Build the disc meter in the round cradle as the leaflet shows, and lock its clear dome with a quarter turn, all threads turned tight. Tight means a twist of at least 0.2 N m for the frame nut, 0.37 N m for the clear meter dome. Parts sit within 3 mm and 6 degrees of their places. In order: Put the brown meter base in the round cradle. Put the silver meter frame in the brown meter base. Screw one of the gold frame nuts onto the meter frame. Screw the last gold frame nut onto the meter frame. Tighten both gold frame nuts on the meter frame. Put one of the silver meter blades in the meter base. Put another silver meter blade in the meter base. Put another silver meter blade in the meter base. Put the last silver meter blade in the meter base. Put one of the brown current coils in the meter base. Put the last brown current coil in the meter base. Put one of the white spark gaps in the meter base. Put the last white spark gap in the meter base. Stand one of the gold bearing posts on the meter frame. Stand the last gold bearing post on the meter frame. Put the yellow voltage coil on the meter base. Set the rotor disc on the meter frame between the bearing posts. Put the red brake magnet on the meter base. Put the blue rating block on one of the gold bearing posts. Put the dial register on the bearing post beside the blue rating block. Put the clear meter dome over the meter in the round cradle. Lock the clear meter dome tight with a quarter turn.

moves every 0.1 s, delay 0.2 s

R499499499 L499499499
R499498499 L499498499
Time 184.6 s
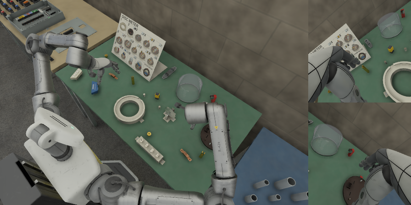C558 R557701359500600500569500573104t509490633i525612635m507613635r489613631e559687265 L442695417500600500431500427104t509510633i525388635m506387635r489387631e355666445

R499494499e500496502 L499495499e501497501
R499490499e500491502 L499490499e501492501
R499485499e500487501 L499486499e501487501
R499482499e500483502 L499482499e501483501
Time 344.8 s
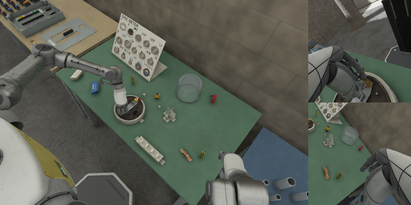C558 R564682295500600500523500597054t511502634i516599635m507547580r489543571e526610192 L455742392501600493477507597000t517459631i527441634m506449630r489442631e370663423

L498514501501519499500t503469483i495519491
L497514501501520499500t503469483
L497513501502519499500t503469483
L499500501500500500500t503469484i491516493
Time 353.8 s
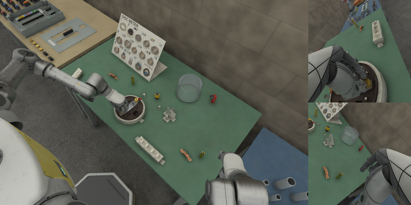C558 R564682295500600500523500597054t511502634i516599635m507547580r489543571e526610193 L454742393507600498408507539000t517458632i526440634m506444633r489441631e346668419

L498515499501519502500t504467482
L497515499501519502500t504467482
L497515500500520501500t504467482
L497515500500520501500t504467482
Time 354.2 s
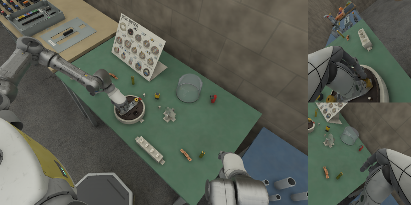C558 R564682295500600500523500597054t511502634i516599635m507547580r489543571e526610192 L455742393505600497423506563000t517458632i526440634m506444633r489441631e356655424

L497514499501520501500t504467482
L497514499501520501500t504468482
L496514500500520501500t504468482
L496514500500520501500t504468482
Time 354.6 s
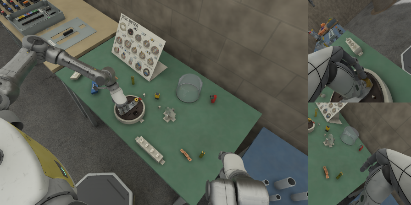C558 R564682295500600500523500597054t511502634i516599635m507547580r489543571e526610192 L455742393504600495444506583000t517458632i527439634m506444633r489441631e363654425

L496514500501520500500t504468483
L496514500501519500500t504468483
L496514500501519500500t504468483e522506497
L496514500501519501500t504468483e522506496
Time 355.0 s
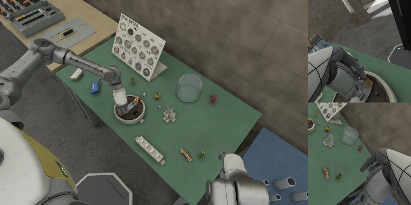C558 R564682295500600500523500597054t511502634i516599635m507547580r489543571e526610192 L455742393502600493470507595000t517458631i527439634m506444633r489441631e370656425

L496514500501515501500t504468482e517508496
L495514501501510500500t504468482
L495514501501507500500t504468483
L495514501501507500500t504468483
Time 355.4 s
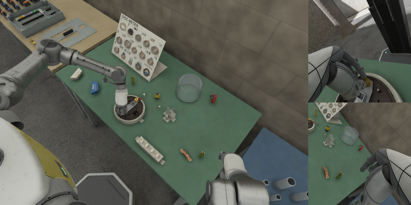C558 R564682295499600500523500597054t511502634i516599635m507547580r489543571e526610192 L455742392500600493493507600000t517458631i527439634m506444633r489441631e378657424

L499500501500498500500t504468483
Lt504468482
Lt504469482
Lt503470483
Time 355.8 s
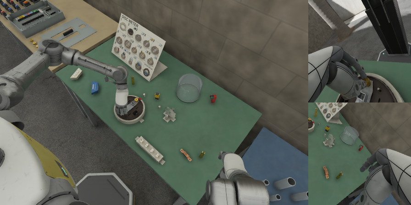C558 R565683295499600500523500597054t511502634i516599635m507547580r489543571e526610192 L455742393500600492495508600000t518456631i527438634m506446632r489441631e379657424

Lt503470483
Lt503470483
Lt503472485i495519492m500500499r500499500
Lt500487494i496509496m501491503r500493501
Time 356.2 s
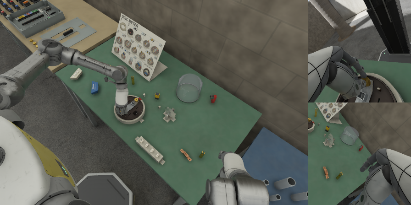C558 R564682295500600500523500597054t511502634i516599635m507547580r489543571e525609192 L455742393500600493495507600000t518456631i527438634m506448630r489441631e379657424

Lt497509501i498494500m501485504r500486500
Lt496520503i500486501m501481504r500483500
Lt496523503i501484501m500483503
Lt497518502i499487501m500483502
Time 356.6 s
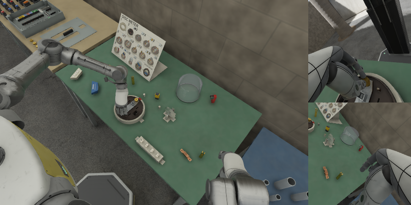C558 R564682295500600500523500597054t511502634i516599635m507547580r489543571e525609192 L455742393500600493495507600004t517458631i525436634m506439632r489431632e379657424

Lt499505500i498496500m500493500r500498500
Lt500499500i499500500m500498500
L498496500
L498489500i500501500
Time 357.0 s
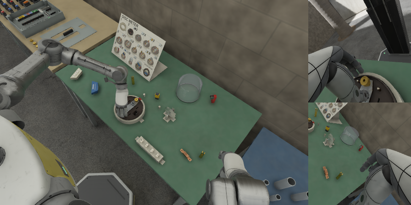C558 R564682295499600500523500597054t511502634i516599635m507547580r489543571e525609192 L455742393500600493495507600041t514478634i525421635m506421635r489422631e379657424

L498484500500496500500t500497500i500502500m500502500r500503500
L498486500500487500500t501495500i500505500m500504500r500505500
L497492500500478499500m500504500r500505500e478490504
L496500500500471499500t501496500i500505500m500504500
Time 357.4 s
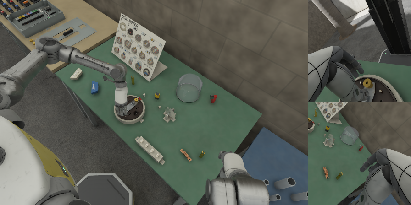C558 R564682295499600500523500597054t511502634i516599635m507547580r489543571e525609192 L455738393501600493490507599036t514475634i525423635m506423635r489424631e377655424

L496505500501467500500t500493499i500504499m500502500
L496507500501465500500t500501500i500500501m500500501
L497507500501465499500t499500500i500501500m500500501
L497508499500467499500t500490498i499507499m500504499
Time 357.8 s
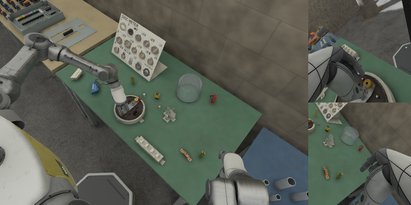C558 R564682295500600500523500597054t511502634i516599635m507547580r489543571e525609192 L454738393502600496449505586024t515469634i525429635m506428635r489428631e366651426

L498506498500473499500t500501500i500501499m500501499
L498503498500485499500t500502501
Li500496501
Li500498501
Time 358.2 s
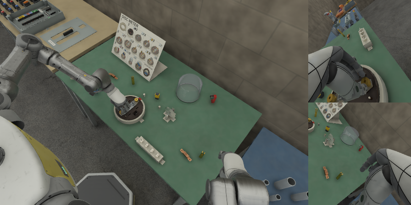C558 R564682295500600500523500597054t511502634i516599635m507547580r489543571e525609192 L454741393504600497417505556020t516466633i525431635m506429635r489428631e356652425

hold
hold
L500501499500500499500
L500503498499500499500
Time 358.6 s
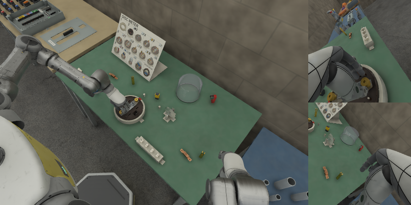C558 R564682295500600500523500597054t511502634i516599635m507547580r489543571e525609192 L454741393504600497417505555026t515470634i525428636m506428635r489428631e354653424

L500503498
L500502499
hold
hold
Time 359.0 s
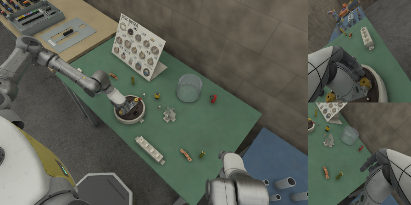C558 R564682295500600500523500597054t511502634i516599635m507547580r489543571e525609192 L454742392505600497417506555026t515470634i525428636m506428635r489428631e354654424

Lt500497500i500502500m500501501r500502500
Lt501494500i500506500m500504501r500505500
Lr500505500
Lt500499500i500506500m500506500r500505500
L499500499i500506500m500506500r500505500
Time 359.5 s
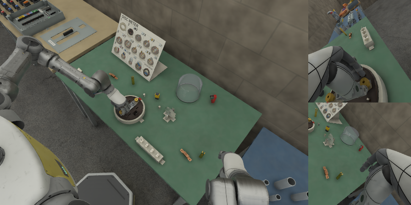C558 R564682295500600500523500597054t511502634i516599635m507547580r489543571e525609192 L454742392505600497417506555021t516467635i525432636m506430636r489431631e355654424

Li500501499m500506499r500505500
Li500500499m500506499r500506500
Lm500506499r500506500
Lm500505500r500506500
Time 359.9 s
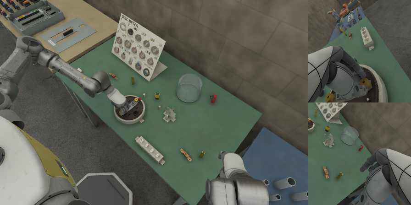C558 R564682295500600500523500597054t511502634i516599635m507547580r489543571e525609192 L455742392505600497417506555016t515468635i525435636m506437635r489437632e355655424

Lt501490498i499504499m500501500r500502500
Lm500500499
Lt501490497i499505499m500501498
Lt501491498m500503498
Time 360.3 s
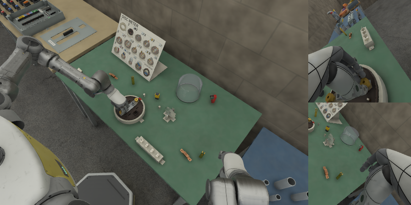C558 R564682295500600500523500597054t511502634i516599635m507547580r489543571e525609192 L454742392505600497417506555014t516467635i525435635m507440636r489443632e355655424

L499502499t501492498r500501500
L499503499t500492498
L498505499
L498506499
L498507499
L498508499500500500500t501490498m500502500
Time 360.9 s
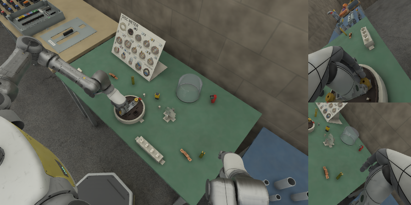C558 R564682295500600500523500597054t511502634i516599635m507547580r489543571e525609192 L454742392506600497417507555013t516466635i525435635m507440635r489443632e355655424

L498509500t501488497i500506498
L498507499t501487497
Lt501486496i499508498m500503499
Lt501485496
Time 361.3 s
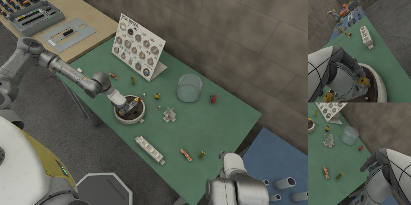C558 R564682295499600500523500597054t511502634i516599635m507547580r489543571e525610192 L455744393506600497417507555014t516467635i525434636m507439635r489443632e355656424

Lt501484495i498509497m500504498
L498502499t501483495i499510497
L499499499t501482494
L499499499t501481494i498511496m499505498
Lt501480494i498512496
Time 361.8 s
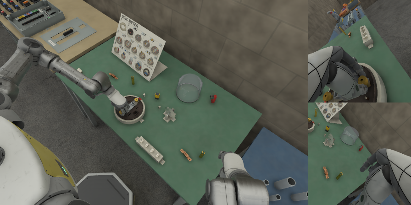C558 R564682295500600500523500597054t511502634i516599635m507547580r489543571e525609192 L455745393506600497417507555013t516466634i525434636m507440635r489443632e355656424

Lt502479493
L499499499t502478493i498513495m500505498
Lt502477492i498514495
Lt502476492
Lt502475491i497515494m500506497
Lt502475491
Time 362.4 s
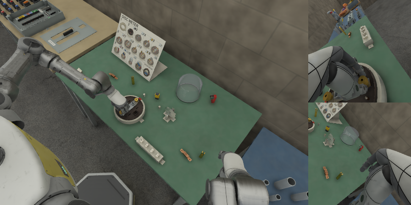C558 R564682295500600500523500597054t511502634i516599635m507547580r489543571e525609192 L455745393506600497417506555013t516466634i526434636m506440635r489443632e355656424

Lt501488497i499507498m500503499
Lt500501500i501500500m500500501
Lm500499500r500499500
Li500499500
Lt500500499i500499500m500499500r500498500
Lt500501500i500498500m500498500r500497500
Lt499504500i500495500m500493500r500494500
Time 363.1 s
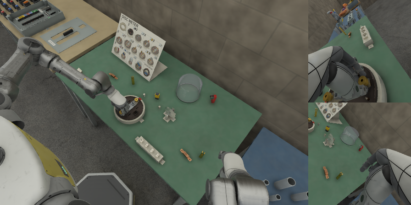C558 R564682295500600500523500597054t511502634i516599635m507547580r489543571e525609192 L455745393506600497417506555016t515468635i526433636m506439635r489442632e355656424

Lt499507500i500493500m500487499r500488500
Lt499509500i499491500m500485500r500489499
Lt499505499r500483500
Lt500501500r500484500
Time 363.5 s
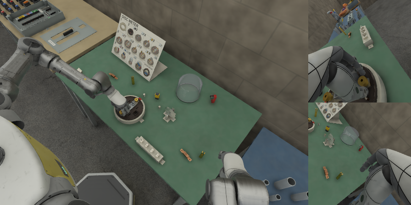C558 R564682295500600500523500597054t511502634i516599635m507547580r489543571e525609192 L455745392506600497417507555029t515473634i526427636m506429635r489435631e355656424

Lm500499500r500491500
Lr500499500
Lr500503501
L498495500
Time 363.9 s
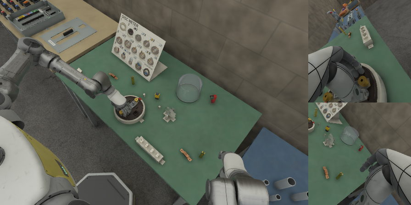C558 R564682295500600500523500597054t511502634i516599635m507547580r489543571e525609192 L455745393506600497417507555038t514476634i525422636m506422635r489419631e355656424

L498489499t500499500i500502500r500500501
L498487499500505500500t501495500i500505500m500503500r500503500
L499488499500513500500i500506500m500505500r500506500
L500491500500522500500t501496500
